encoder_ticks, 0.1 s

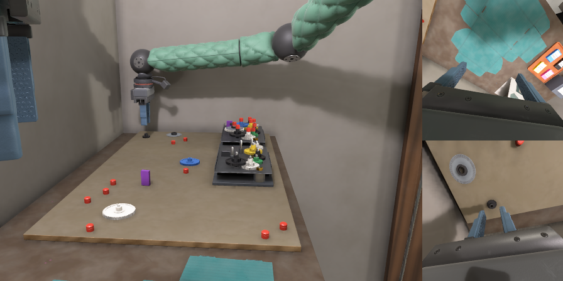R joints -15 63 22 68 64 -84 -4, 467 -1006 874, 0 0 -100, 42 91 0, 32. L joints 79 28 -85 102 80 -92 74, 739 -12 1094, 0 0 -100, 0 100 0, 110. Torso joints 836. Base. Camera 693 297 1153, -33 -91 -26, -94 34 0
1874,2764,2297,2827,2776,1091,1999,32,2945,2365,1086,3214,2960,1001,2890,110,836,0,0,2048

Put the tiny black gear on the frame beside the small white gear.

1883,2761,2287,2819,2773,1097,1996,32,2945,2365,1086,3213,2960,1000,2889,110,836,0,0,2048
